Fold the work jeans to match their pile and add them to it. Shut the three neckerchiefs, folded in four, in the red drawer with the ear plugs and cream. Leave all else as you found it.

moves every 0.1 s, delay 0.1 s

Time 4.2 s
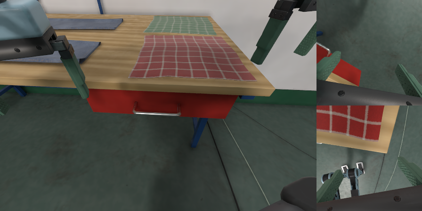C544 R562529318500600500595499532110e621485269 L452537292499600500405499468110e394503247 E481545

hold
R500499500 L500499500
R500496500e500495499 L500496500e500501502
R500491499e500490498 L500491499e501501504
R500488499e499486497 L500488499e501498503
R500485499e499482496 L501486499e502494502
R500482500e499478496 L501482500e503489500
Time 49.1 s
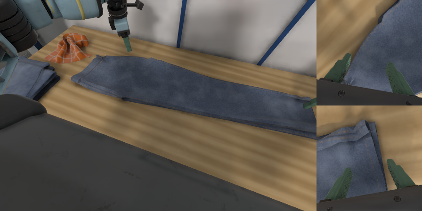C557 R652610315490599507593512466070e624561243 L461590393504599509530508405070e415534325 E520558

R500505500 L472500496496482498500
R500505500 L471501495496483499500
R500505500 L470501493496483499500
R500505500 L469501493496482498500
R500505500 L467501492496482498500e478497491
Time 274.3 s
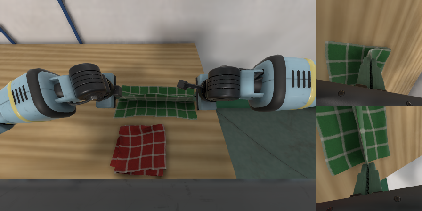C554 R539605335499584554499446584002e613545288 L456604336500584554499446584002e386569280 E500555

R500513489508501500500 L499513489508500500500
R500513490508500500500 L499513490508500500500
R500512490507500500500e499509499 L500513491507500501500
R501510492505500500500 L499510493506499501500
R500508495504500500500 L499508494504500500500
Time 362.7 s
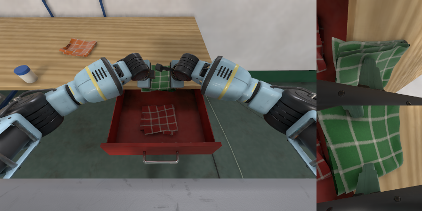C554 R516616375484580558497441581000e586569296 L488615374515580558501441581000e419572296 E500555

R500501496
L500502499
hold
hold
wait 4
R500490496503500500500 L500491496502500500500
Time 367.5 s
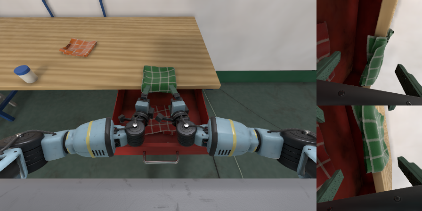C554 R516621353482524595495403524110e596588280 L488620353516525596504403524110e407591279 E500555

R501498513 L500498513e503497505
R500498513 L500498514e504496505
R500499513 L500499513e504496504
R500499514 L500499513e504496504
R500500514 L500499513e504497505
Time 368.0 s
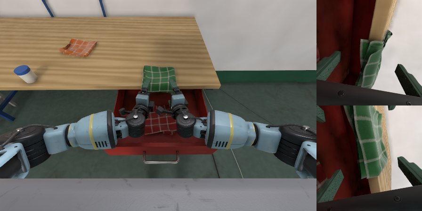C554 R516620361482524595495403524110e595587283 L487620360516525596504403524110e409589282 E500555

R500499514 L500498514e504497505
R500499513 L499499514e504497504
R500499513 L500500513e504497504
R500499513 L500500513e505497504
R500499513 L500499513e505497504
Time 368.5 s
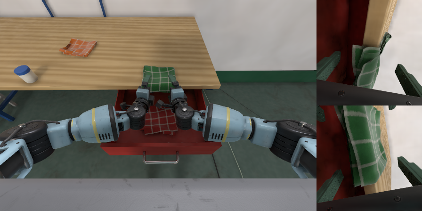C554 R516620368482524595495403524110e592585285 L487619368516525596504403525110e412587284 E500555

R500496511 L500496511e503496504
R499494506 L500494507e501496504
R499491501 L500490501e498496503
R500490496 L500489496e496497501
R501489493 L500489492e495497500
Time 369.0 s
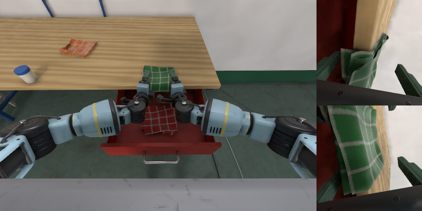C554 R516617372482524595495403524110e592583287 L487616371516525596504403525110e412585285 E500555

R501490491 L499491491e494498499
R500492493 L500492493e496498500
R500492496 L500492496e498498501
R500493498 L500493499e498497501
R500495499 L500495500
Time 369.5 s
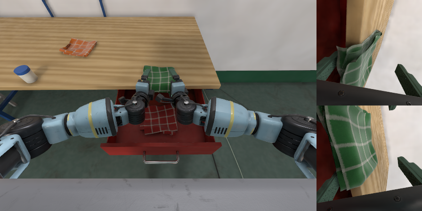C554 R516611368482524595495403524110e594581287 L487611368516525596504403524110e409584286 E500555

hold
hold
L500500500
hold
R500500500500500500460 L500500500501500500460
R500502499500500500460 L500502499501500500460
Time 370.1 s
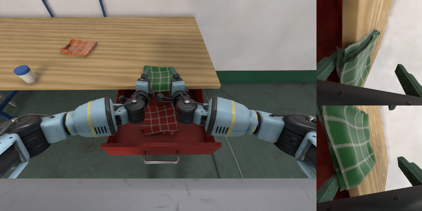C554 R516611368482524595495403524110e594581287 L487610368516525596504403524109e409584286 E500555

R500505498500500500460 L500505497500500500460
R500506497500500500467 L500506497500500500473
R500505497 L500506497
R500503498
hold
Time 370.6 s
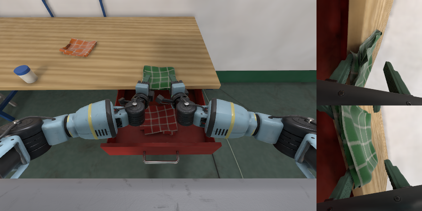C554 R516613367482524595495403524060e594582286 L487612367516524596504403524060e409585285 E500555

hold
R500505499500500500460 L500505498500500500460
R500510497500500500460 L500510496500500500460
R500512495500500500460 L500512496500500500460
R500511496500500500469 L500510496500500500468
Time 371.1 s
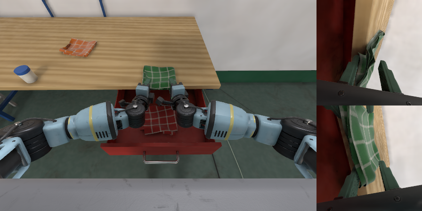C554 R516616366482524595495403524024e594584285 L487615366516524596504403524025e410587283 E500555

R500507498 L500506497
hold
hold
L500504500
hold
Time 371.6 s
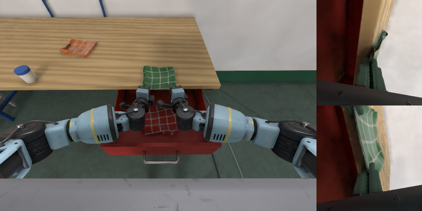C554 R516618366482524596495403523003e594585284 L487617365516523596504403522003e410588283 E500555

R500502500
L500504499498500500500
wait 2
R500503490495500500500e504495502 L499504490494500500500
R500504480490500500500 L498505480489500500500
R500506471484500500500 L497507470484500500500e488493499
R500508466482500500500 L497508466481499500500e488493500
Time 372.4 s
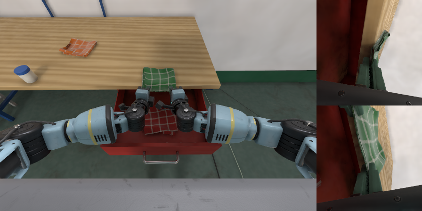C554 R516619359482533593496406533003e597583284 L487618359516533593504406533003e407587282 E500555

R500514468481501500500 L498513468481499500500e493496499
R501522471481501500500 L499522470481499499500e497501498
R501527474481501500500 L499528473481498499500e499503497
R501531475481501500500 L499531475481499499500e501504497
R501531477481502501500 L500531477481499499500
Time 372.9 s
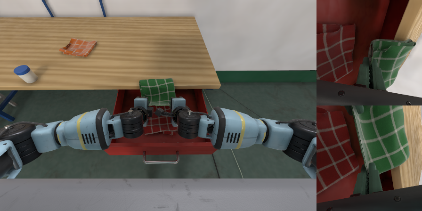C554 R516630343483563576497423563003e598583283 L487628343515563576501423563003e405587281 E500555

R501530479481501502500 L500530478480499499500
R501527480480501501500 L500527479480498498500
R501524482481501501500 L500523481481498498500
R500519484483501501500 L499519483484499499500
R501514486486501501500 L499514486486499499500
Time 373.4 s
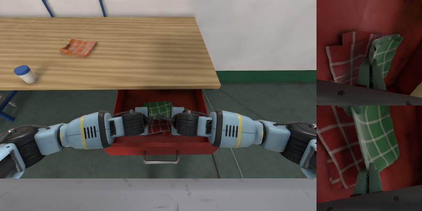C554 R516644332483585550501449586003e598585282 L487643331516585551497449586003e406589280 E500555

R501509489489501500500 L500509489489499499500
R501506493492501500500 L500505493492500499500
L499502497496500500500
L499500499
hold
